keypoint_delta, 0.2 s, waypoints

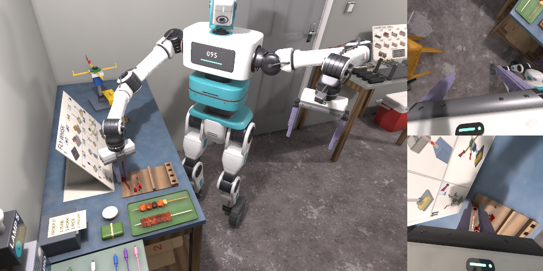R -301 842 799, 0 100 0, 79 -1 61, 21. L 385 546 723, 0 100 0, -89 0 45, 128. Base. Camera 871, 3 60 80, 100 -5 0

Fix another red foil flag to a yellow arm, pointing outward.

R500504500500501499500501499 L500500500
